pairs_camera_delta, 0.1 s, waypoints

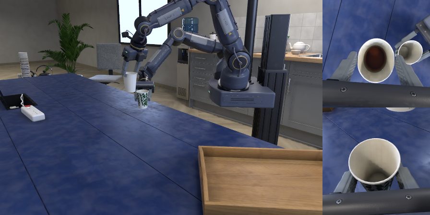R -97 -48 1326, -3 67 -74, -100 0 3, 58. L -147 -170 1199, -32 78 54, 68 -21 70, 65. Camera 1172, -1 -96 -29

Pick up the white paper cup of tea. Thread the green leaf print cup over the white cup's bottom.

R: position x=+21 y=+13 z=-44 rotation rx=-0.1 ry=-9.5 rz=-2.6 grip=-1 | L: position x=+64 y=-13 z=+32 rotation rx=+0.1 ry=+11.8 rz=+3.1 grip=-2
